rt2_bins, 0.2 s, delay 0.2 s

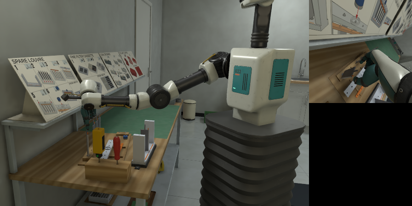R 575 -491 190, -5 1 -100, -12 -99 0, 32, tips 15 14 124, 15 79 125, 6 43 74, -10 41 66, -21 39 60. Base. Camera 838 647 580, -48 -84 -23, -87 49 2

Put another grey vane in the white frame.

0 128 128 117 128 128 128 168 128 128 128 128 128 128 128 128 128 128 128 128 128 128 128 128 128 128
